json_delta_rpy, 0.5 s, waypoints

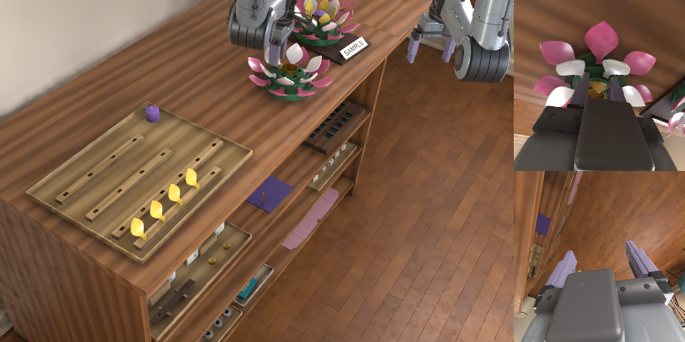R 273 -296 176, 0 0 -100, 0 -100 0, 94. L 426 103 86, 1 2 -100, 85 -53 0, 37. Base. Camera -1084 437 1071, 71 -14 -69, -14 -99 6

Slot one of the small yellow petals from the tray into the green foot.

{"right": {"position": {"x": 0.2, "y": -0.1, "z": 0.2}}, "left": {"position": {"x": 0.7, "y": 0.6, "z": -5.4}, "rotation": {"roll": -0.6, "pitch": 0.4, "yaw": -0.5}, "grip": 0.29}, "base": {"forward": -0.1, "left": -0.1, "turn_left": 0.0}}
